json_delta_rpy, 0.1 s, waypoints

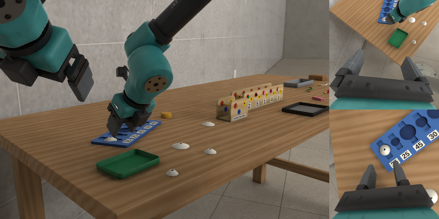R 716 104 59, 62 13 -78, 20 -98 0, 44. L 506 299 219, 64 -42 -64, -68 -69 -24, 94. Camera 2 397 282, 84 -49 -23, -51 -86 -1

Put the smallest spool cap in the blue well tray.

{"right": {"position": {"x": -54.3, "y": -5.9, "z": -1.6}, "rotation": {"roll": -0.6, "pitch": 3.0, "yaw": 1.0}}, "left": {"position": {"x": 0.0, "y": -0.1, "z": 0.0}}}
